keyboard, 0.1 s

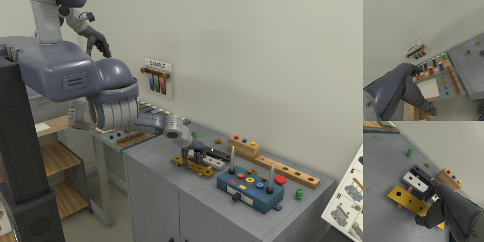R 29 628 1021, 1 100 1, 66 -2 75, 45, tips 15 17 125, 24 77 126, 6 78 125, -10 40 66, -21 39 59. L -352 252 1256, 0 100 -1, -54 0 -84, 96, tips 15 12 123, 21 -106 124, 4 -106 125, -13 -107 122, -28 -104 102. Base. Camera 1555, -1 40 92, 100 2 0

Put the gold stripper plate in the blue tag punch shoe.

R> x7 thumb 0 2 0 index 0 -3 0 middle 0 -1 0
